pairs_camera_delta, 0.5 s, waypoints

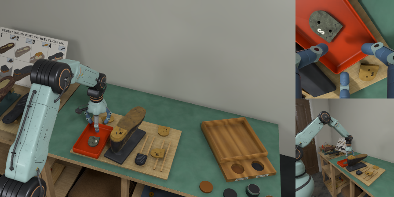R -236 121 1512, -5 79 61, -4 -61 79, 64, tips 0 -40 147, 35 20 147, -35 20 146. Base. Camera 1141, 7 -77 -63

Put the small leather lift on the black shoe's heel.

position x=+9 y=-19 z=+19 rotation rx=-2.1 ry=+36.8 rz=+28.9 grip=-1 thumb thumb_x=+0 thumb_y=+0 thumb_z=+0 index index_x=+0 index_y=+0 index_z=+0 middle middle_x=+0 middle_y=+0 middle_z=+0
